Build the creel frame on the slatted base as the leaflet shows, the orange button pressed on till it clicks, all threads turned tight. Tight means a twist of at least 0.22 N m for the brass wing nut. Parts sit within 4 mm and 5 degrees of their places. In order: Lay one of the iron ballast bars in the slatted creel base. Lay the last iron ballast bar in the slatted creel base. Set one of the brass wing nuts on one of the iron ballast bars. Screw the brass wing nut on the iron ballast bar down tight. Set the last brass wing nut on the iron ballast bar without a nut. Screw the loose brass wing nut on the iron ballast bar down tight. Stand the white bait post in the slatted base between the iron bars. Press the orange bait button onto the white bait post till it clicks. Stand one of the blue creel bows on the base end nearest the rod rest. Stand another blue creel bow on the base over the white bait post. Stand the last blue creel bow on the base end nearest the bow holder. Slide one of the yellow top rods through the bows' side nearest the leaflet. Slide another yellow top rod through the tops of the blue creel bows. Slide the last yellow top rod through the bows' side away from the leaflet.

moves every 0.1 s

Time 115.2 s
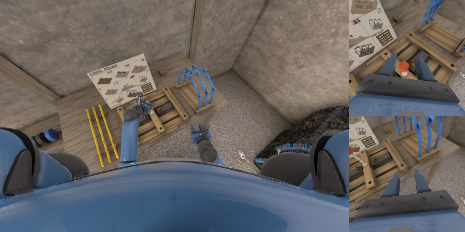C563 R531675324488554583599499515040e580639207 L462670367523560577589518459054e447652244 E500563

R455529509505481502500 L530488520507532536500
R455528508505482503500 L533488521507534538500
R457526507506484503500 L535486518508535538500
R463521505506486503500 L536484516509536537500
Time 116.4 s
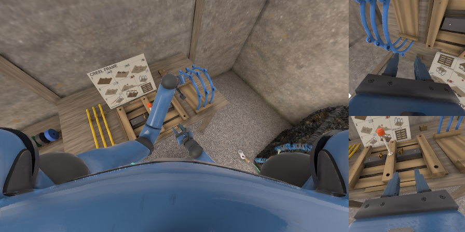C563 R504692328455542579587500549040e575645219 L510646384520574564406534490042e466642285 E500563

L529488507507534539500
L524493509505533540500
L520497511504531541500
L515500512503530542500
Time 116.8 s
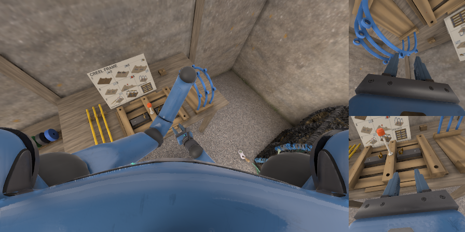C563 R504692328455542579587500549040e575645219 L521642388505576564412473539042e478635292 E500563

L512503512502529543500
L508506513500528544500
L504508514498527544500
L502508513497527544500
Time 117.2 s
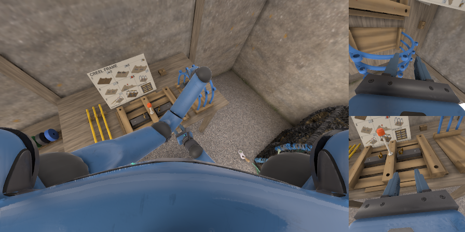C563 R504692328455542579587500549040e575645219 L525645394482572567470431566042e487627296 E500563

L503506511495527545500
L504504509494525545500
L506502508493525545500
L508500507492525545500
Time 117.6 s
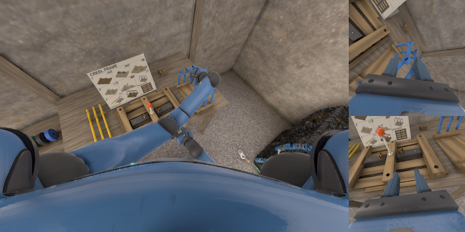C563 R504692328455542579587500549040e575645219 L527647399464559572546444569042e494621298 E500563

L509498505491523544500
L508497504492519538500
L507497502493515529500
L505498501496509518500
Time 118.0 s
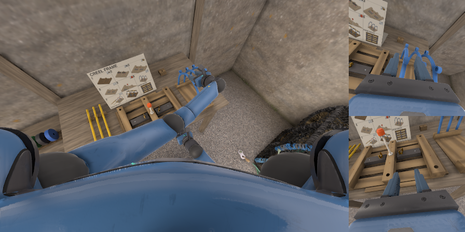C563 R504692328455542579587500549040e574645219 L530646400456544578585491553042e499615299 E500563

L502499500498504509500
L501499500499502503500
hold
L500500500500500500500
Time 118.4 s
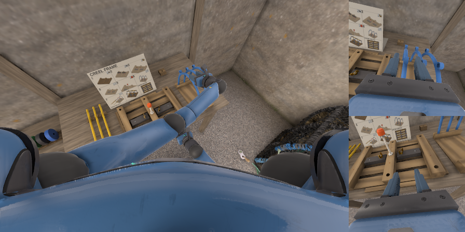C563 R504692328455542579587500549040e575645219 L531646400456542579587500549042e500615299 E500563

hold
hold
L497508506
L495516512
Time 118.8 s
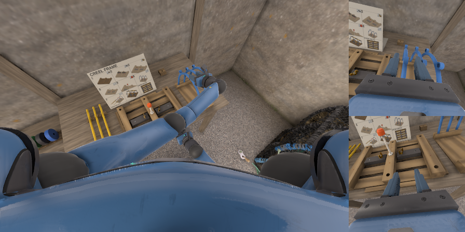C563 R504692328455542579587500549040e575645219 L531647402455542579587500549042e500614300 E500563

L493519514
L493517513499500500460
L496510508499500500460
L498503503500500500460
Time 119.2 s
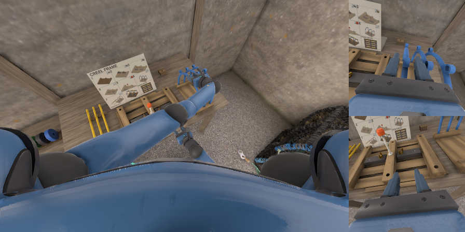C563 R504692328455542579587500549040e575645219 L528654407455542579587500549042e502605305 E500563

hold
L500500499500500500469
hold
hold
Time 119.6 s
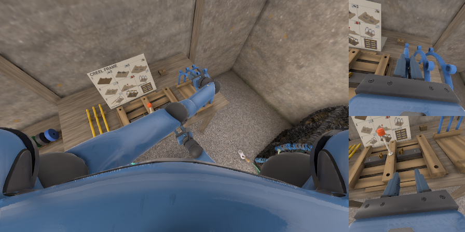C563 R504692328455542579587500549040e575645219 L528655407455542579587500549014e502605306 E500563

hold
L500500500
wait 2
L500490500
L500480500
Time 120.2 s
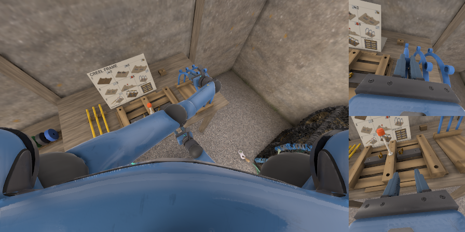C563 R504692328455542579587500549040e575645219 L528652407455542579587501549014e501607305 E500563

L497472500
L491469500501499499500
L475475500500498498500
L459483499500497498500
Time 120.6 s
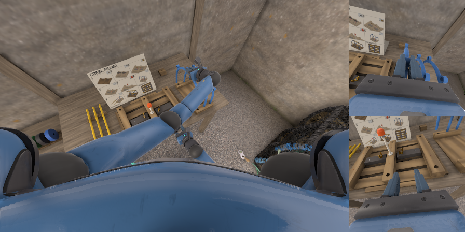C563 R504692328455542579587500550040e574645219 L520641407455544577586499551014e495616302 E500563

L450486495500496498500
L449485490500497498500
L449484485500498498500
L450482480500498498500
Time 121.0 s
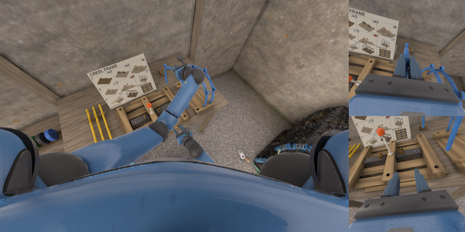C563 R504692328455542579587500550040e575645219 L498634402454547575584496554014e482630296 E500563

L452481476
L453482474501499499500
L454484472501500498500
L455485471
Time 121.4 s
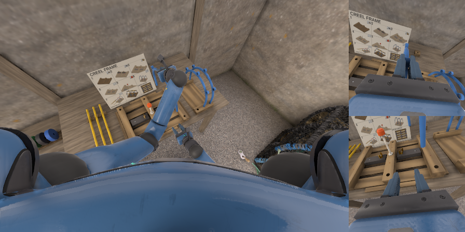C563 R504692328455542579587500550040e575645219 L477627390455548576584494554014e470640287 E500563

L456489472501501500500
L457495473501501501500
L457500475501501502500
L457503476500502502500
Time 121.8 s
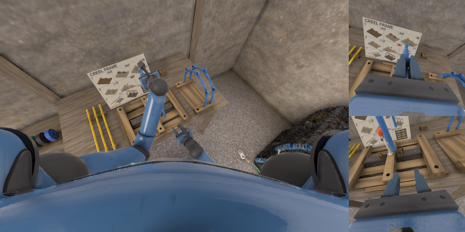C563 R504692328455542579587500550040e575645219 L457626378457546577586495551014e459647276 E500563

L457508477500502503500
L456512478500501503500
L456517477500501503500
L456520475499501503500
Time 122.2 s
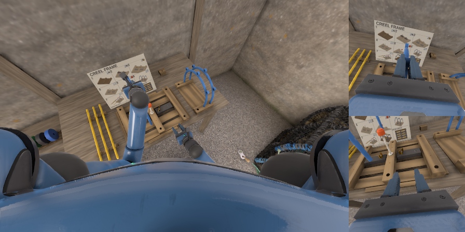C563 R504692328455542579587500550040e575645219 L440631369457545578587498549014e450651260 E500563

L457521471499501502500
L459519467500501502500
L462517462
L466515460501499501500
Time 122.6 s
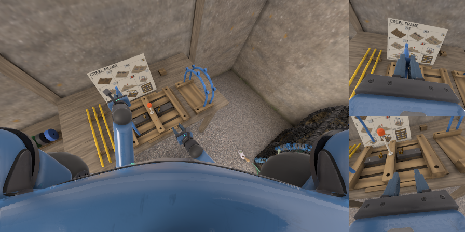C563 R504692328455542579587500550040e575645219 L420641352457544579588501547014e447652238 E500563

L473510463502498500500
L481506470
L489503481501498500500
L495501491
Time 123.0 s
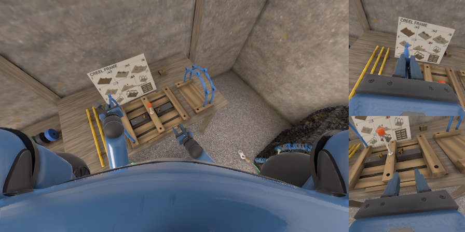C563 R504692328455542579587500549040e575645220 L412643341455542579587500549014e451648222 E500563

L498500497
hold
hold
L500500499
hold
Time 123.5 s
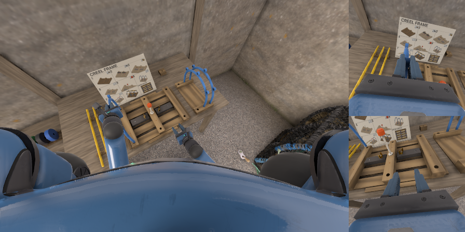C563 R504692328455542579587500549040e575645219 L412643341455542579587500550014e452648221 E500563

hold
hold
L499503501
L499507501499501501500
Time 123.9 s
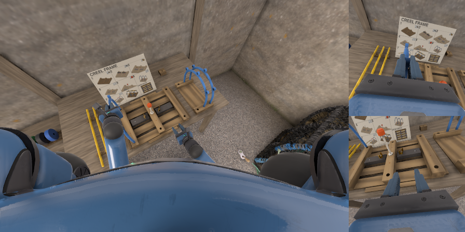C563 R504692328455542579587500549040e575645219 L412645341455542579587500550014e452648221 E500563

L500509501
L500509500
hold
L500501500
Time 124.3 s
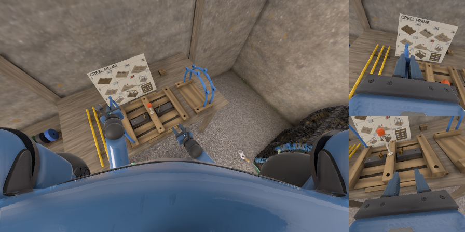C563 R504692328455542579587500549040e575645219 L412648341455543579587500549014e452648220 E500563

hold
hold
L500504500
L500510499
L500512499
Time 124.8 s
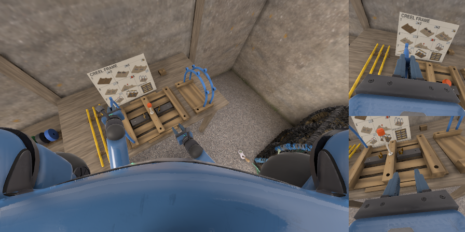C563 R504692328455542579587500549040e575645219 L412651341455543579587500549014e452647219 E500563

L500511500500500500528
L500506500
hold
hold
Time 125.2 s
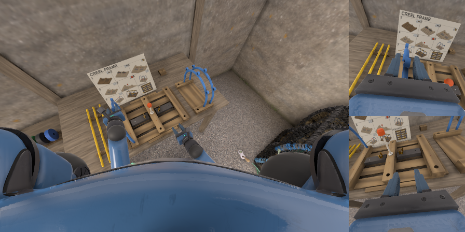C563 R504692328455542579587500549040e575645219 L412653341455542579587500549042e453647218 E500563

L500499500
hold
hold
hold
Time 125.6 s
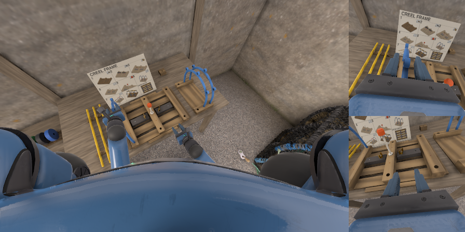C563 R504692328455542579587500549040e575645219 L412653341455543579587500549042e453647219 E500563

hold
hold
hold
L503488495
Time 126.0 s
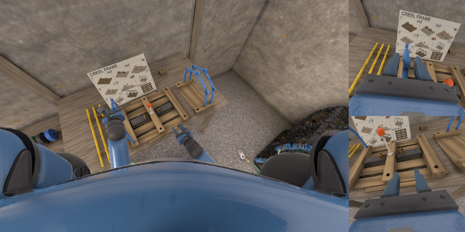C563 R504692328455542579587500549040e575645219 L412652341455543579587500549042e452647219 E500563

L507476492
L513473500498501498500
L520476511497501496500
L530481522496500494500
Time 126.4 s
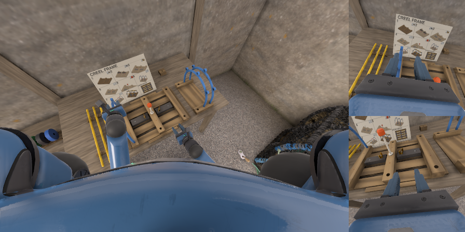C563 R504692328455542579587500549040e575645220 L419641343458547578587498548042e449649224 E500563

L537487529494499492500
L539494530494498492500
L538501528494497494500
L537509526494495498500
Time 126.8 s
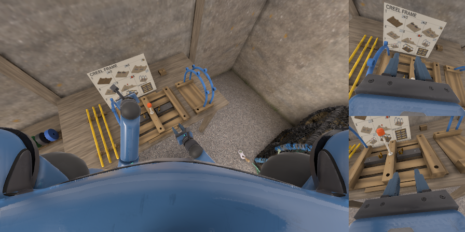C563 R504692328455542579587500549040e575645219 L436640355460557571585494553042e447652247 E500563

L536514524495494501500
L532514521497494502500
L525511516499495503500
L514506508
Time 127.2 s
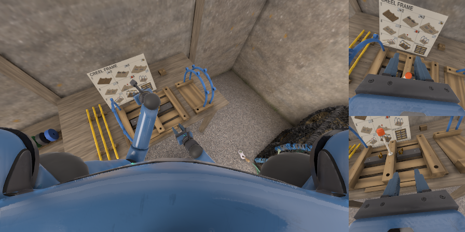C563 R504692328455542579587500549040e574645219 L449645363451558565580500560042e451651260 E500563

hold
hold
hold
hold
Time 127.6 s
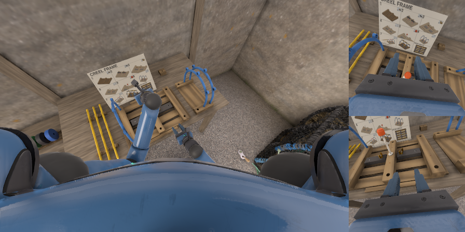C563 R504692328455542579587500549040e575645220 L449645363452558565580500560042e452651261 E500563

hold
L500500501
L500500501499500500500
hold
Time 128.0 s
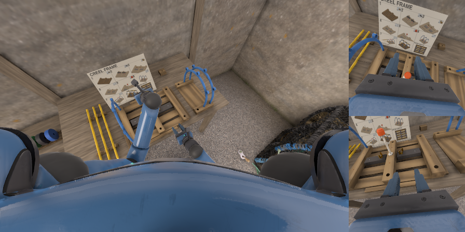C563 R504692328455542579587500549040e575645219 L449645364452559565580500560042e452651261 E500563

L500500500
hold
hold
B501496497
B503484487
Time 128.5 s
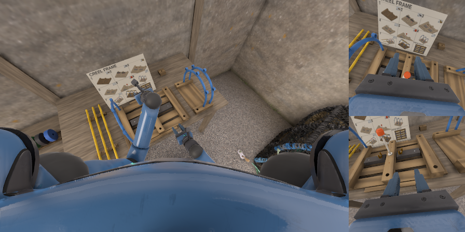C563 R504692328455542579587499549040e575645220 L450646364452559565580500560042e452651261 E500563

B505469474
B507457464
B509451459
B509452460
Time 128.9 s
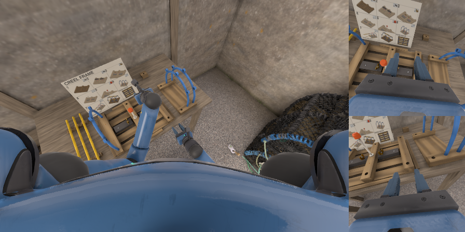C563 R504692328455542579587500549040e575645219 L449646364452559565580500560042e452651261 E500563

B507461467
B504476479
hold
hold
